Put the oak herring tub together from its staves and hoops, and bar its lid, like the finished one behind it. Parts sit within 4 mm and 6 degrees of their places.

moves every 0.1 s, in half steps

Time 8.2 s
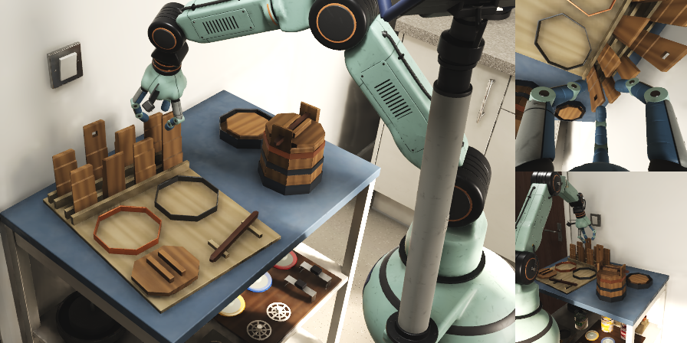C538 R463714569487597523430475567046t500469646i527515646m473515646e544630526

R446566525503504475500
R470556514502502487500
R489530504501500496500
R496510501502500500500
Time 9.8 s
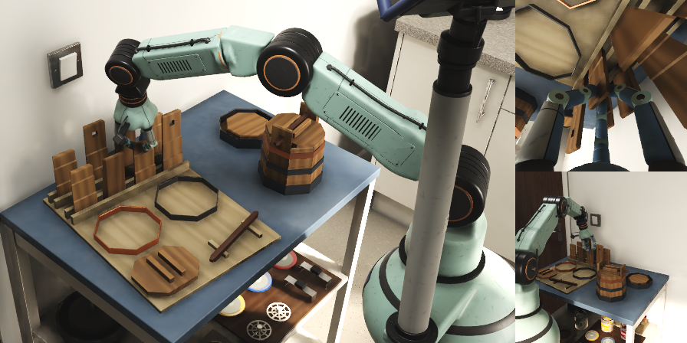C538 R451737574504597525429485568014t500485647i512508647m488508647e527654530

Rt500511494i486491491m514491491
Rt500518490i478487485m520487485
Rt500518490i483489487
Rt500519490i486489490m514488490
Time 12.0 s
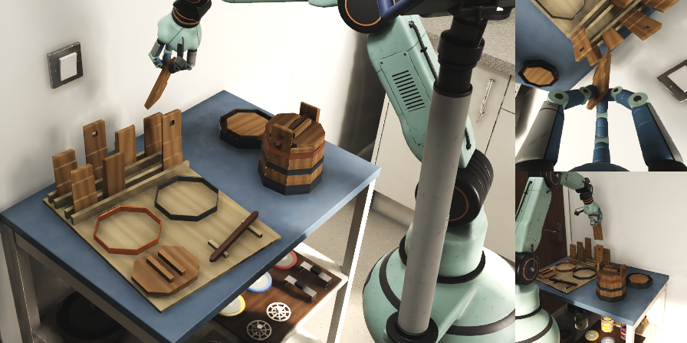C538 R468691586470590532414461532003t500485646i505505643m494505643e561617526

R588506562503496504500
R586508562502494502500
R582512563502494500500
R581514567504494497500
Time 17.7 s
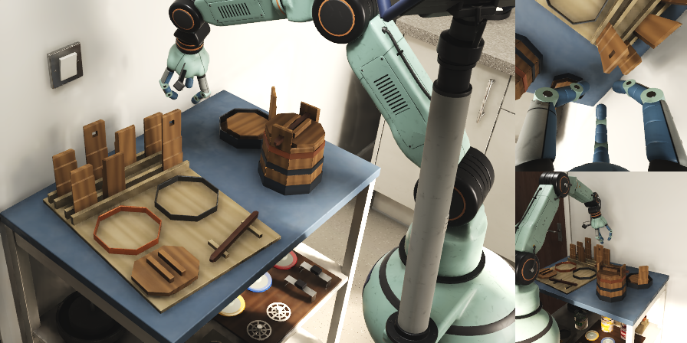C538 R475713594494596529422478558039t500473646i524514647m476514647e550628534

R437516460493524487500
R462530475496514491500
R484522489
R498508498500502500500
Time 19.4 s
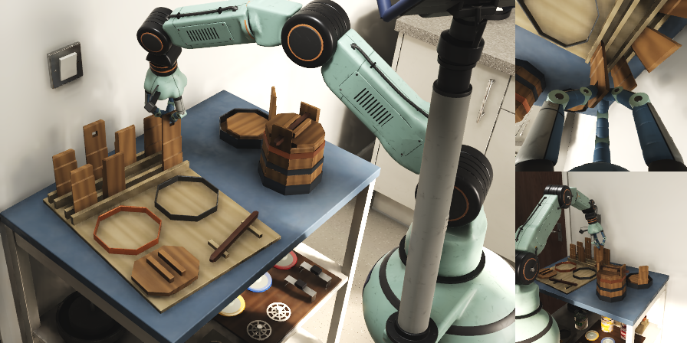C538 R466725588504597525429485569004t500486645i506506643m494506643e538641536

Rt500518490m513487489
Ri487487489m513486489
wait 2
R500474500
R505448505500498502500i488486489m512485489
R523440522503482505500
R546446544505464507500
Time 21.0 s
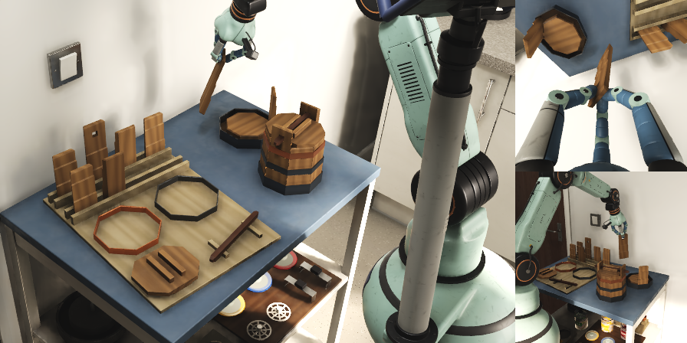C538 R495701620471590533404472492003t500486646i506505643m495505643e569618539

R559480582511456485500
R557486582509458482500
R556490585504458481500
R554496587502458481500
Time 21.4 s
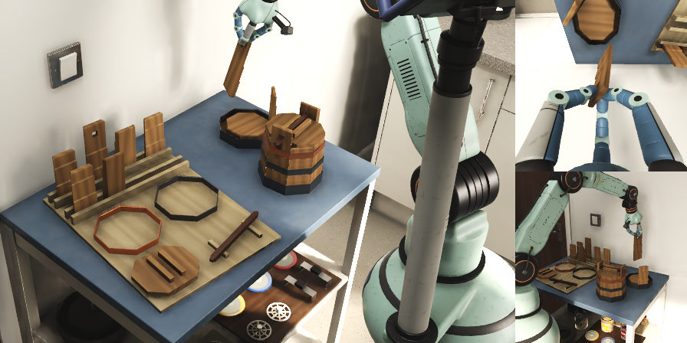C538 R506697636471591530408483464003t500486646i506505643m495505643e572623549

R549512582502458479500
R544532575500456478500
R529560551496460478500
R515580525494468481500
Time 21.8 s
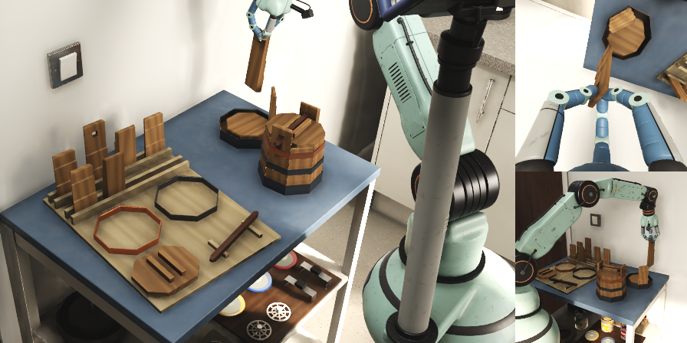C538 R517702653478595521423496436003t500486646i506505643m495505643e570637565

R504576509495476485500
R500560502496484491500
R500534500497492496500
hold
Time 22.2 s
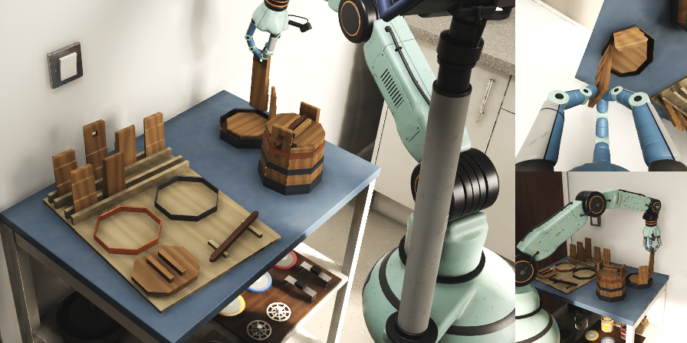C538 R518717655484598513434500425003t500486646i506505643m495505643e568646570

hold
hold
R514504487504502499500
R528508478506504499500
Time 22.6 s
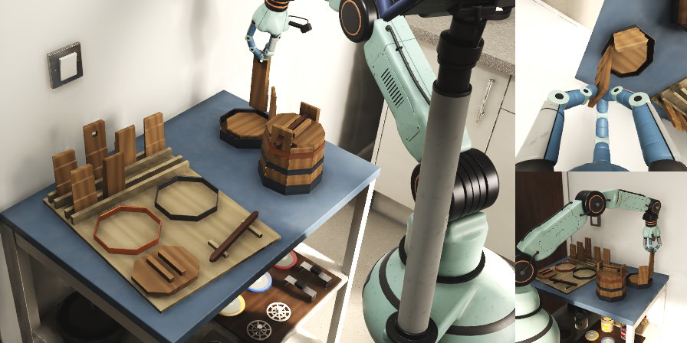C538 R519718654484598514434500425003t500486646i506505643m495505643e568643568

R524512477506502499500
R509518486
R501524496
R500526500
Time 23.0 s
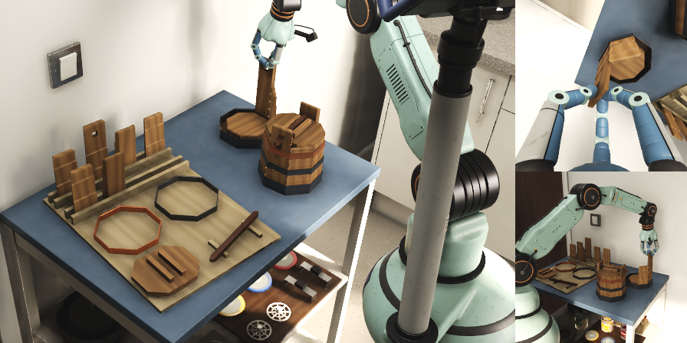C538 R522721651485597517434503425003t500486646i506505643m495505643e570638565

R500528500
R500526498
R500516500
R500506500
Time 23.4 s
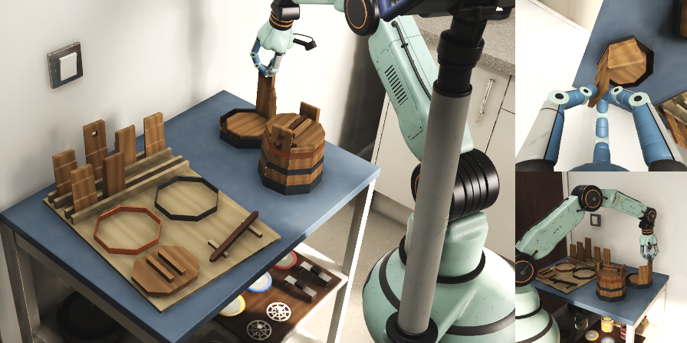C538 R522727651485597517434503425003t500486646i506505643m495505643e569640566

hold
R500500500
Rt500514493i488492492m511492492
Rt500505498i496497498m504497498
Rt500499500i501500500m499500500
Rt500498500i502501500m498501500
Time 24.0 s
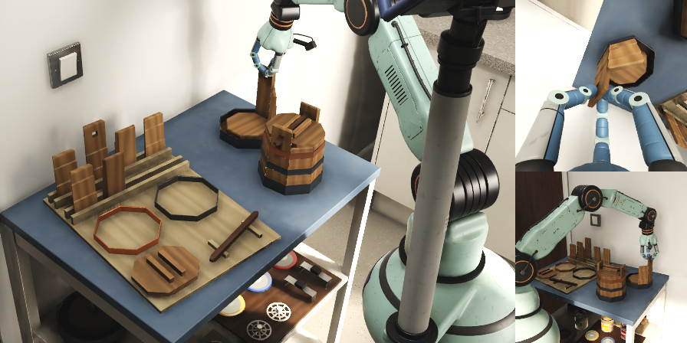C538 R522727651485597517434503425005t500485646i506506644m494506643e569640566

hold
hold
hold
hold
R497472496500504500500t500489500i512506502m488506502
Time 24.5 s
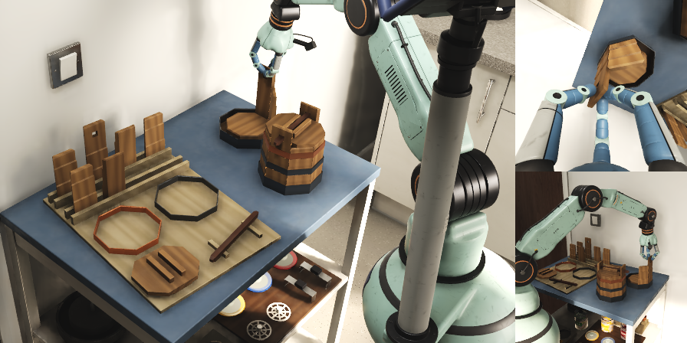C538 R522726650485597517433503426009t500483646i508507643m492507643e569640566

R487450488501510504500t500487500i517508503m483508503
R462458465503528514500t500490500i515507503m485506503
R439484439504546522500t500497500i508503502m492503502
R426496427504554528500t500501500
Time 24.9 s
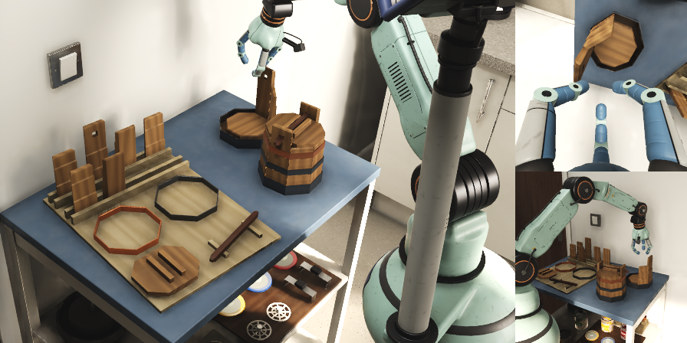C538 R512719641479595524417495445039t500472646i523514647m477513646e568632558

R424498427500556531500
R425500429496556529500
R423502432493554528500
R418504435491552524500
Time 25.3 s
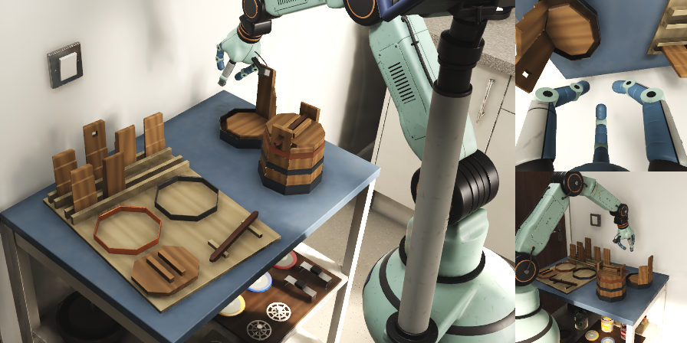C538 R496719626471590532405475483038t500473646i524514647m476514647e565625547

R414506436484554524500
R414508440480554520500
R413510444476554515500
R412512448476554511500
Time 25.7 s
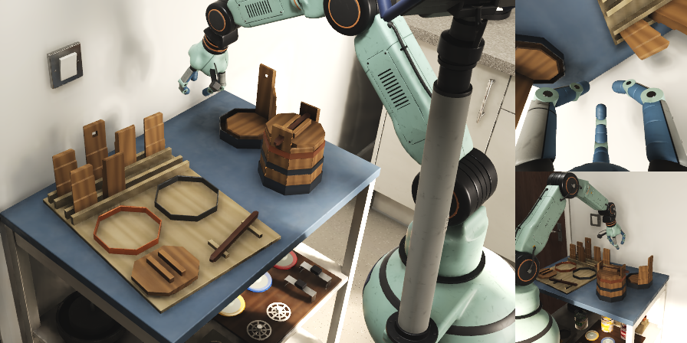C538 R477721613472591530410464526038t500473646i524514647m476514647e556628543

R408514449473554509500
R411516451473552505500
R415520454476550505500
R438530465482538504500
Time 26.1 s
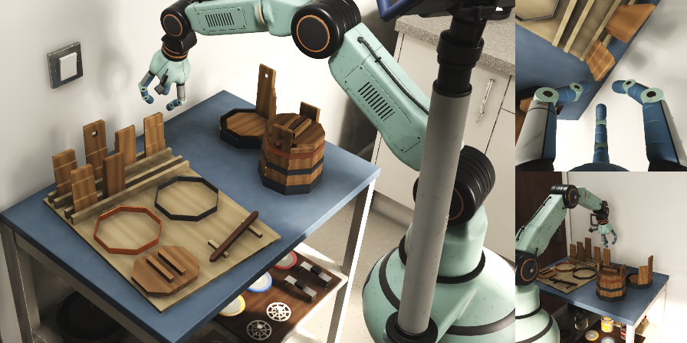C538 R458725602479595522429470563038t500473646i524514647m476514647e543640543

R463536479488524502500
R484524491
R496508499
hold
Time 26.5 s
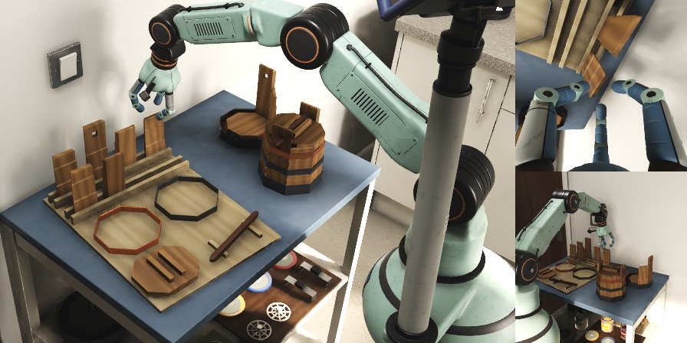C538 R455729600480596520434472569038t500473646i524514647m476514647e538647543

R502500500500500500500
R500500500
hold
hold
hold
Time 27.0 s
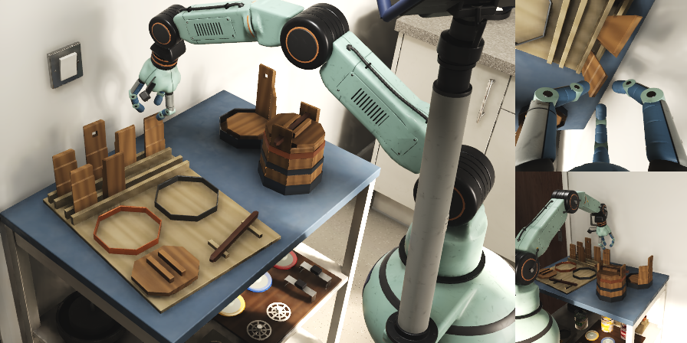C538 R455729600480596520434472569038t500473646i524514647m476514647e538647543

hold
hold
hold
R498516502t500510500i490494500m509495500
R496532503t500512500i489494500m510494500
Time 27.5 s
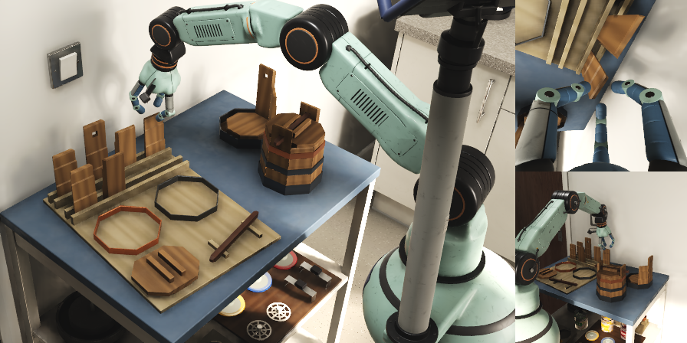C538 R455732601480596520434472569030t500477647i520511647m480512647e538647544

R495538503t500512500i489494500m511494500
R495532503t500502499i496498498m504498498
R498522502t500508496i488493494m511493494
Rt500515492i481489488m518489488
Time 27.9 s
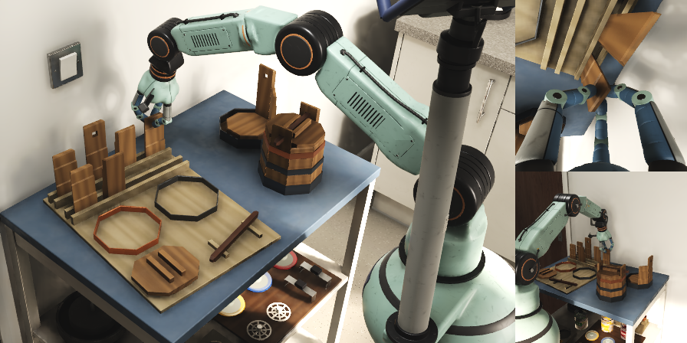C538 R454737601480596520434472569013t500484646i512507646m488508645e536651545

Rt500519491i478487485m522487486
Rt500518491m517488488
Ri485488488
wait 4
R498470500
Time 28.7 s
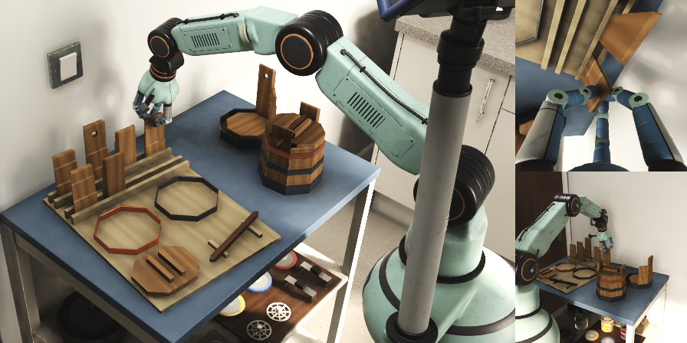C538 R454737601480596520433472569005t500486645i505506643m494507643e536651545

R505444503502500502500
R538446509505498505500
R575462518510498508500
R596470524512498510500
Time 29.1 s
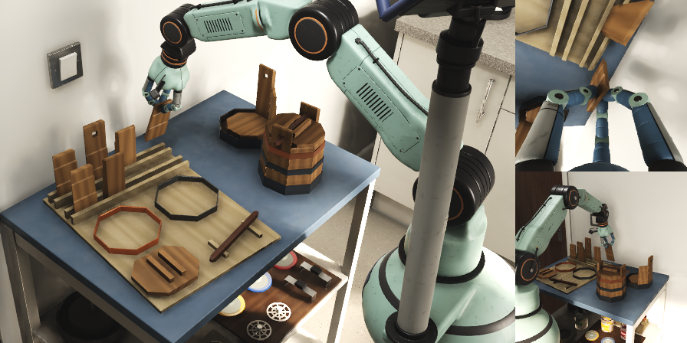C538 R462727603477594524434467567003t500486646i505505643m494505643e544639543

R603476526510496510500
R603480526508496509500
R602484531505496503500
R601488535497498496500
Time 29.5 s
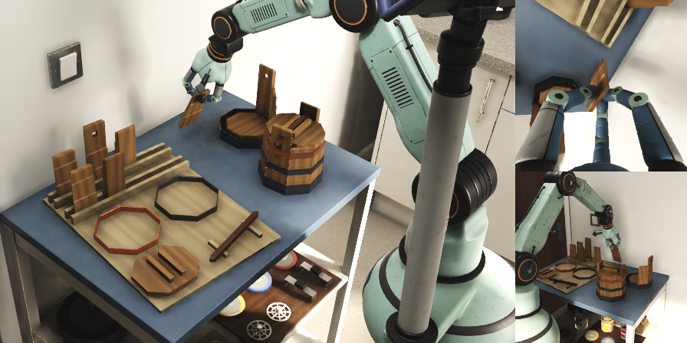C538 R481723609470591529435458563003t500486646i505505643m494505643e560624541

R598490542492500489500
R597492546484500483500
R595498548479498478500
R592508551474498473500
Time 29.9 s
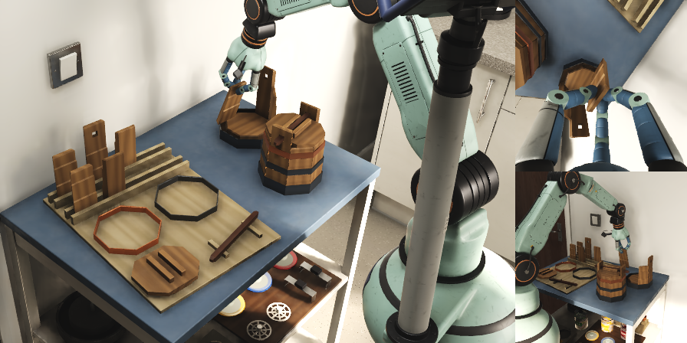C538 R506721619480596519430473566003t500486646i505505643m494505643e567623546

R584516551473498469500
R558532535476496474500
R530542518484492481500
R510528508492494489500
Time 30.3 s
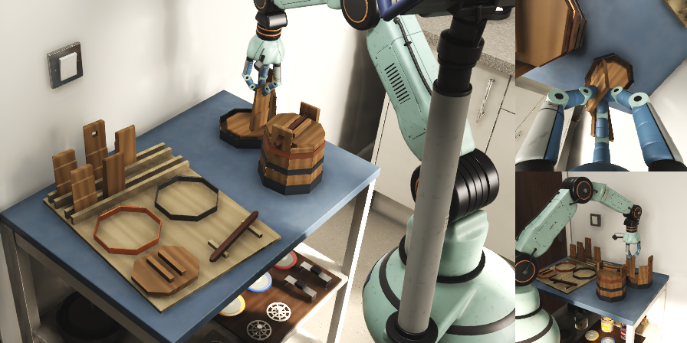C538 R519727626498600502425497566003t500486646i505505643m494505643e565633558

R502510502
hold
hold
R510508508499500496500
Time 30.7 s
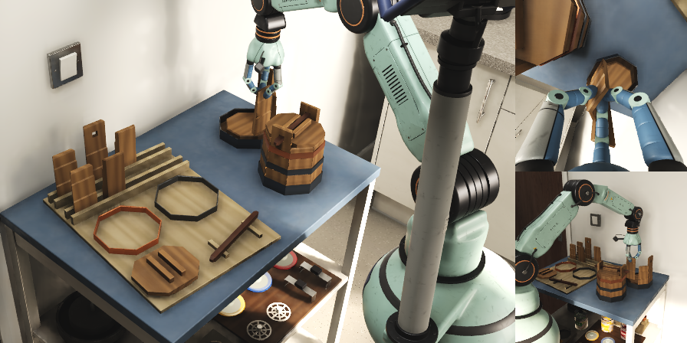C538 R520729626499600500424499565003t500486646i505505643m494505643e565635559

R520516516497500495500
R520520518
R513520516498500498500
R506518509500500498500
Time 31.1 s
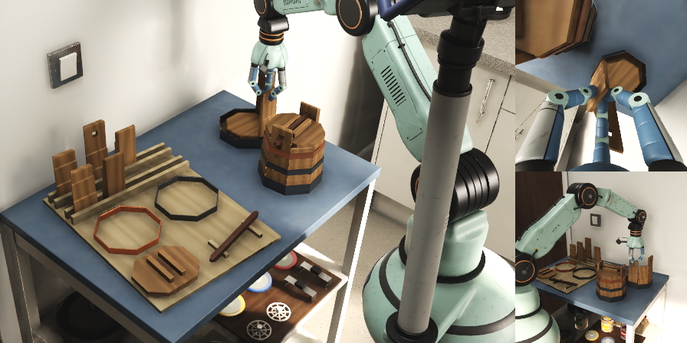C538 R523732630502600499424502565003t500486646i505505643m494505643e565638562

R501518504
R500520502
R500522502
R500524500
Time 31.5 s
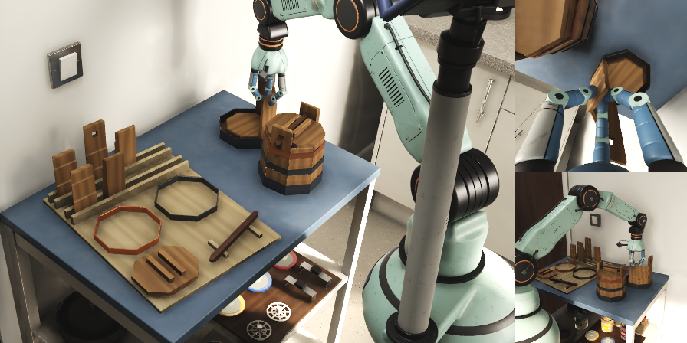C538 R524737631503600499424503565003t500486646i505505643m494505643e564641564

R500524500
R500516500
hold
hold
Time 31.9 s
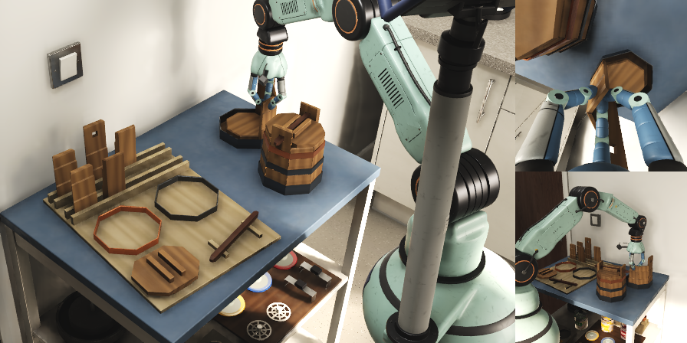C538 R523739631502600499424502565003t500486645i505505643m495505642e563641564

R498500502
hold
R500502500
hold
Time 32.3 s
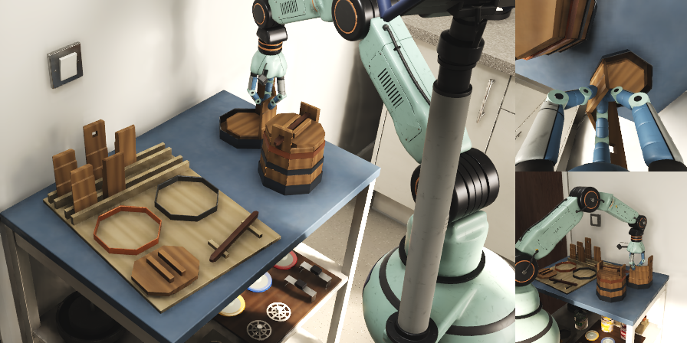C538 R523739631503600499424503565003t500486646i505505643m494505642e563642564

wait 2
R500500500
Ri486489489m513490490
Rm513490489
Ri487489488
Rt500515492i489490490m511490491
Rt500507497i497495496m503496496
Rt500499500i503500500m496500500
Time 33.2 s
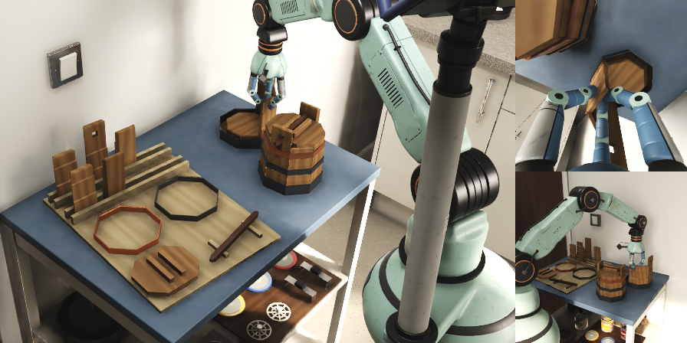C538 R523739631503600499424503565004t500485646i506506642m494506642e563641564

Rt500498500i505501501m495501501
Rm495501501
Rm498500500
Ri501500500
Ri499500500m501500500
Ri498500500
Rt500497500i501501500m499501501
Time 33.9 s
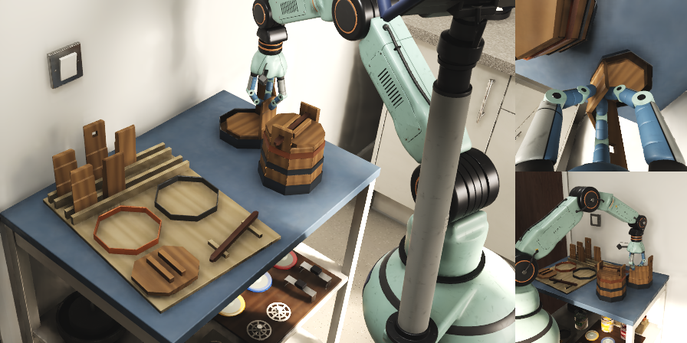C538 R523739631503600499424503565011t500483646i509507643m490507643e564641564

R498482498t500488500i511505502m490505502
R495456495500500502500i513506503m488506503
R471448477508502511500t500493501i512505503m489505503
R440456453518504521500
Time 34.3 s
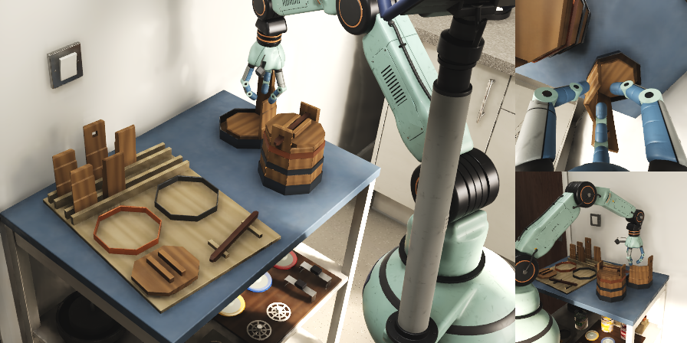C538 R519731627497600503425496566035t500472646i521512646m479512646e564636560

R420464438522504526500
R416468437522504528500m498501500
R413472440522504526500
R411474440519502525500
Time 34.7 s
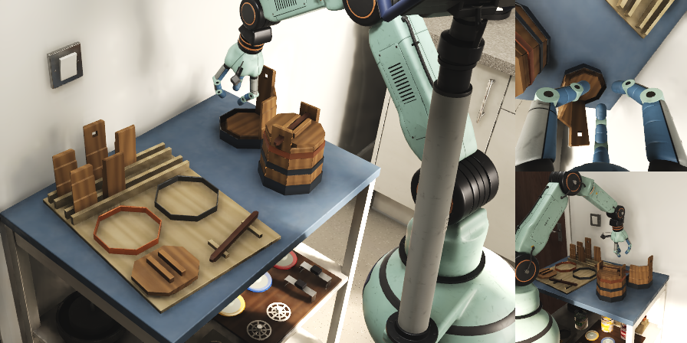C538 R500724614478595520430470565037t500473647i523513647m477513646e564624546

R409476441515502524500
R407478441508502521500
R405484445503500516500
R402488450500500510500
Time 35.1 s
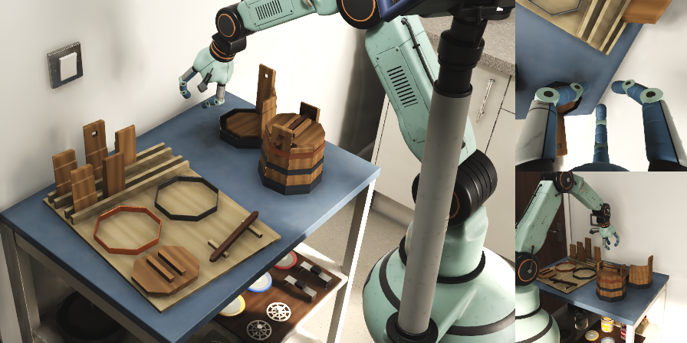C538 R479720602466590526436458564038t500473647i523513647m477514646e561622538

R399490455495500507500
R397492455491498504500
R400496457486496501500
R400498459485496499500
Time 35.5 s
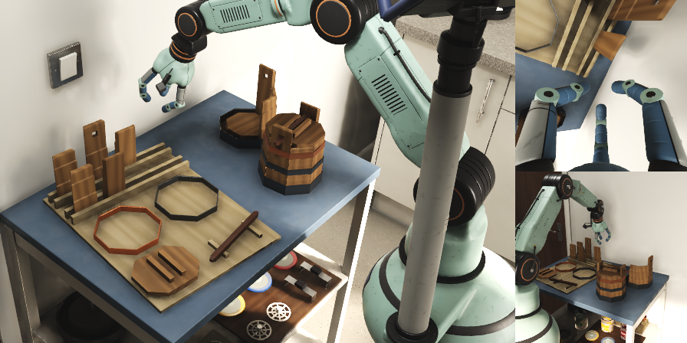C538 R457718592465592518435462566038t500473647i523513647m477514646e550630537

R405512462484500499500
R416532466480504500500
R445550478484506501500
R480558492490504502500
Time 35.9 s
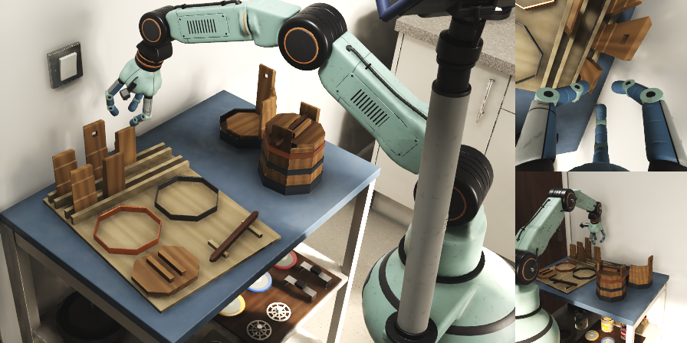C538 R442725586466594509437470572038t500473647i523513647m477514646e537645540

R498544498
R502518502498502502500
hold
hold
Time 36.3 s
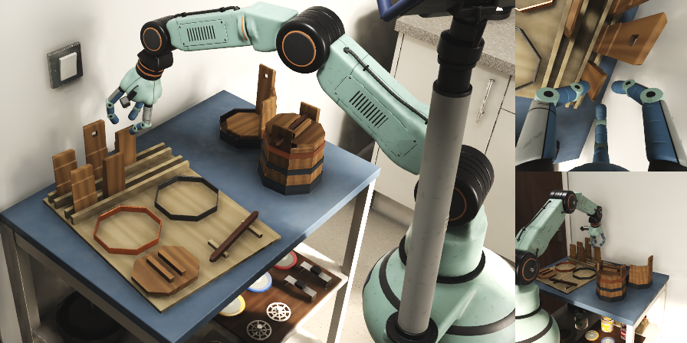C538 R442730586465593507438471573038t500473647i523513647m477514646e536647541

R496514503t500503500i498499500m501499500
R493528504502498500500t500513500i490494500m510494500
R493532504
R494528501t500508500i491495500m510494500
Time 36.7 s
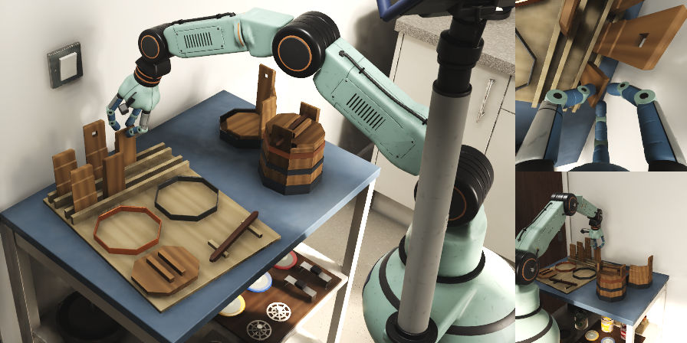C538 R441736586465593507438471573018t500484647i515509647m484509647e535650541

R498518500t500505500m504497500
Rt500502499i498499499m501500499
Rt500509496i491494495m508495495
Rt500515492i484490489m516490490
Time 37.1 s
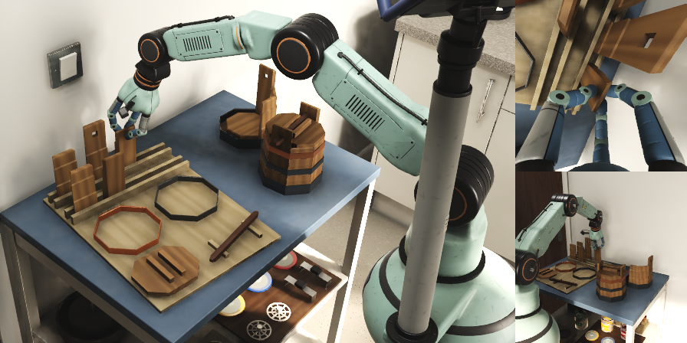C538 R440737586465593507438471573014t500485647i512508646m487508646e534651542

Rt500515492i483489489m517490490
Rt500515492i486489490m514490491
Rm510490492
hold
Ri489490492
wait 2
R500472500
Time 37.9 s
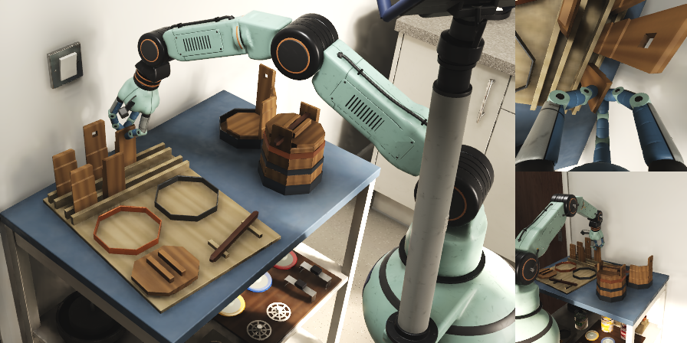C538 R440737586465594507437471573006t500486646i506507644m494508643e534651542

R505448503
R529448521506500501500t500514493i490490492m509491493
R555464540515500501500
R574474553519500502500
